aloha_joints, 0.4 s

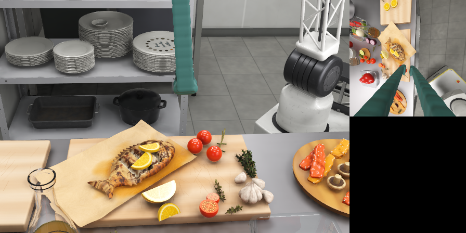R joints 10 8 94 16 73 36, 765 -15 147, 14 24 -96, -75 -60 -26, 18. Torso joints 190. Camera 1387 453 573, -65 -52 -55, -64 77 4
[0.176, 0.140, 1.645, 0.280, 1.267, 0.632, 0.09, 0.190]

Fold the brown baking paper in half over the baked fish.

[0.086, 0.145, 1.657, 0.016, 1.100, 0.631, 0.00, 0.190]
